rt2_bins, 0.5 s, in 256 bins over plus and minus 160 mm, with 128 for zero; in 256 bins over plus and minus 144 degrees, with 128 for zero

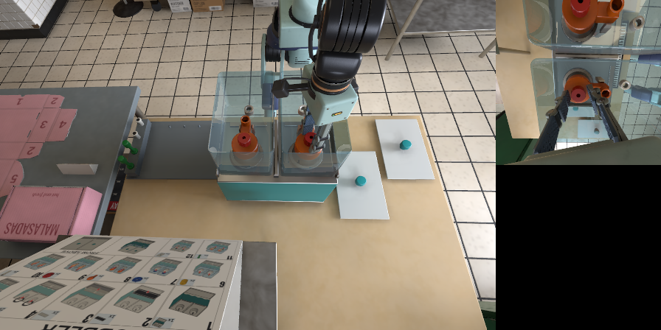R 533 -41 292, -1 0 -100, -96 -28 0, 41. Base. Camera 827 -144 780, -41 -8 -91, -4 100 -7

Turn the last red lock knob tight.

0 128 128 128 128 128 177 179 128 128 128
